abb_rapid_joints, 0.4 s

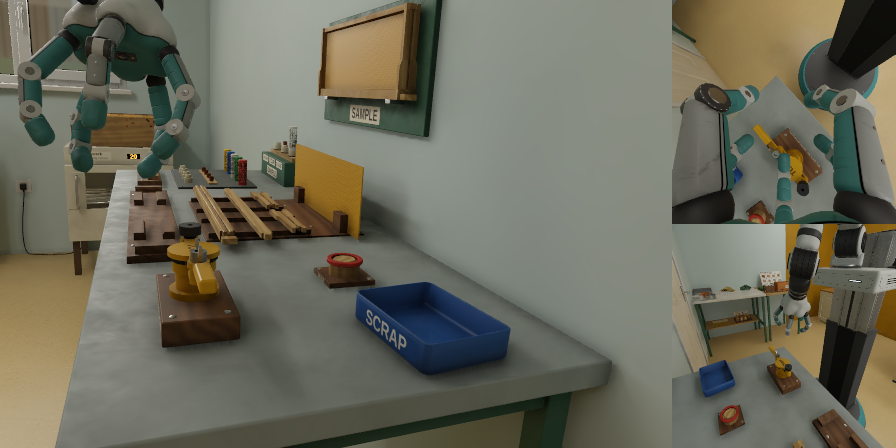R joints -21 33 124 -27 49 -31, 402 40 206, -20 -45 -87, 20 85 -49, 88, tips 0 -58 147, 47 -15 147, 29 40 147, -29 40 147, -47 -15 147. Torso joints 888. Base. Camera 371 -467 257, 45 86 -24, 89 -45 6
MoveAbsJ [-21.1,32.8,123.9,-27.3,48.7,-31.2], vmax, fine, tool0;
g_MoveTo 87.9;
Set_thumb [0.0,-58.0,147.0];
Set_index [47.3,-15.2,147.0];
Set_middle [28.6,39.7,147.1];
Set_ring [-28.6,39.7,147.1];
Set_little [-47.3,-15.3,147.0];
Set_torso [888.3];
Set_base [0.0,0.0,0.0];

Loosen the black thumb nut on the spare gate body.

MoveAbsJ [-18.7,33.3,121.3,-12.0,36.8,-1.8], vmax, fine, tool0;
g_MoveTo 54.7;
Set_thumb [0.0,-41.7,147.0];
Set_index [29.0,-9.5,147.1];
Set_middle [17.5,23.9,147.1];
Set_ring [-17.5,23.8,147.1];
Set_little [-29.0,-9.5,147.0];
